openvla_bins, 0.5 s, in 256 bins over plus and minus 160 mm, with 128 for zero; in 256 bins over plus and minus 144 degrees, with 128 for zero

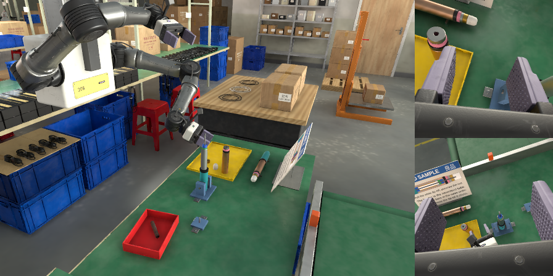R -89 -358 1044, 74 62 -26, -56 35 -75, 94. L 2 13 1260, 86 50 -1, -25 41 -88, 57. Base. Camera 1496, 3 -90 -44

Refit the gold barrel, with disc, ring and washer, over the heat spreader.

128 128 128 128 128 128 255 179 123 165 128 125 126 155 128 128 128
